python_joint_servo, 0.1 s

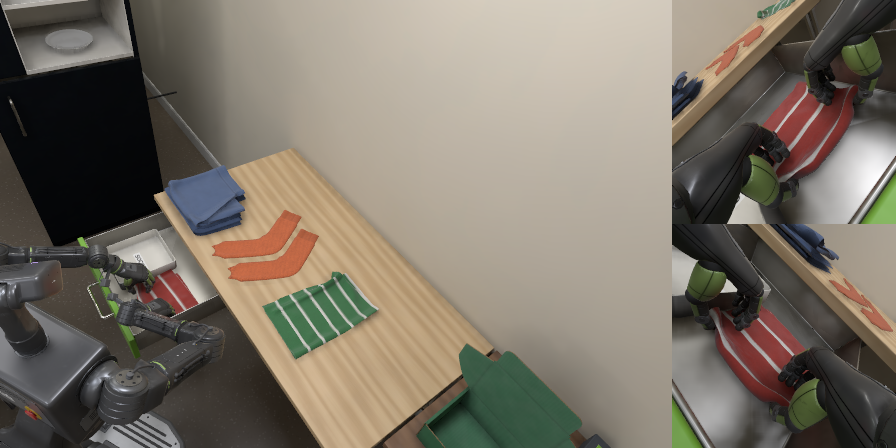R joints 58 8 -99 98 19 -88 106, 409 63 713, 1 6 -100, 99 -12 1, 32, tips 15 23 124, 21 70 125, 4 70 125, -12 70 122, -27 72 109. L joints 52 53 -78 94 75 -36 -9, 474 195 712, -5 -4 -100, -68 73 0, 32, tips 15 -23 124, 21 -70 125, 4 -70 125, -13 -71 121, -28 -73 109. Torso joints 370. Base. Camera -212 -708 2217, 67 20 -72, 42 -90 14
right.servo_j([1.015, 0.133, -1.733, 1.704, 0.338, -1.538, 1.851])
right.gripper.move(0.032)
right.move_thumb(0.015, 0.023, 0.124)
right.move_index(0.021, 0.070, 0.125)
right.move_middle(0.004, 0.070, 0.125)
right.move_ring(-0.012, 0.070, 0.122)
right.move_little(-0.027, 0.072, 0.109)
left.servo_j([0.900, 0.925, -1.364, 1.639, 1.307, -0.633, -0.160])
left.gripper.move(0.032)
left.move_thumb(0.015, -0.023, 0.124)
left.move_index(0.021, -0.070, 0.125)
left.move_middle(0.004, -0.070, 0.125)
left.move_ring(-0.013, -0.071, 0.121)
left.move_little(-0.028, -0.073, 0.109)
torso.move(0.370)
base.move(0.000, 0.000, 0.000)

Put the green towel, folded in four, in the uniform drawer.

right.servo_j([1.053, 0.134, -1.713, 1.761, 0.379, -1.590, 1.850])
left.servo_j([0.927, 0.963, -1.348, 1.702, 1.302, -0.665, -0.116])
left.move_index(0.021, -0.071, 0.125)
left.move_middle(0.004, -0.071, 0.125)
left.move_ring(-0.013, -0.070, 0.121)
base.move(0.000, 0.000, 0.001)
